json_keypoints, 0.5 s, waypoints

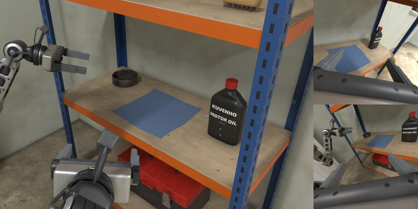R 421 -48 850, 1 96 -28, 99 -4 -12, 110. L 323 439 822, 97 3 -25, 4 -100 4, 110. Camera 491 -479 1220, 7 85 -52, 100 -8 0
{"right": {"points": [419.7, -163.1, 884.4, 356.4, -45.1, 858.2, 485.3, -50.9, 842.7]}, "left": {"points": [207.1, 435.0, 851.6, 325.9, 373.7, 824.2, 320.6, 503.5, 819.5]}}

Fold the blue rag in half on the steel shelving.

{"left": {"points": [230.0, 448.0, 839.5, 348.8, 416.9, 806.8, 340.0, 500.0, 802.9]}}
